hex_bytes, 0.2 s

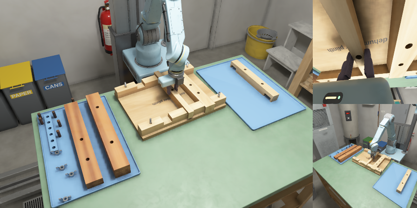R 86 756 882, 0 100 0, 88 0 47, 26. Base. Camera 821, 0 69 72, 100 0 0

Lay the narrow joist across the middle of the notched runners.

80A8078518067F37FFFFF800800800
